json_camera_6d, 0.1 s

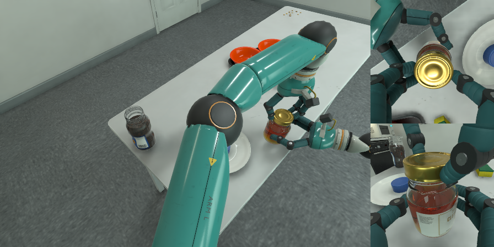R 298 16 651, -84 -18 51, 48 -70 54, 61, tips 0 -39 145, 12 39 147, -12 40 147. L 294 -28 609, 8 64 77, -99 15 -2, 49, tips 0 36 145, 12 -32 146, -12 -28 146. Camera 611, -9 -64 -77
{"right": {"position": [0.298, 0.016, 0.651], "rotation": [-0.256, -0.693, -0.674, 0.477, -0.697, 0.536], "gripper": 0.061, "thumb": [0.000, -0.039, 0.145], "index": [0.012, 0.039, 0.147], "middle": [-0.012, 0.040, 0.147]}, "left": {"position": [0.294, -0.028, 0.609], "rotation": [0.129, 0.757, -0.640, -0.989, 0.149, -0.023], "gripper": 0.049, "thumb": [0.000, 0.036, 0.145], "index": [0.012, -0.032, 0.146], "middle": [-0.012, -0.028, 0.146]}}

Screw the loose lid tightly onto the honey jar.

{"right": {"position": [0.298, 0.015, 0.650], "rotation": [-0.255, -0.693, -0.674, 0.477, -0.697, 0.535], "gripper": 0.046, "thumb": [0.000, -0.004, 0.134], "index": [0.012, 0.010, 0.140], "middle": [-0.012, 0.011, 0.140]}, "left": {"position": [0.295, -0.026, 0.612], "rotation": [0.129, 0.758, -0.640, -0.989, 0.149, -0.022], "gripper": 0.033, "thumb": [0.000, 0.003, 0.134], "index": [0.012, -0.004, 0.138], "middle": [-0.012, -0.003, 0.138]}}
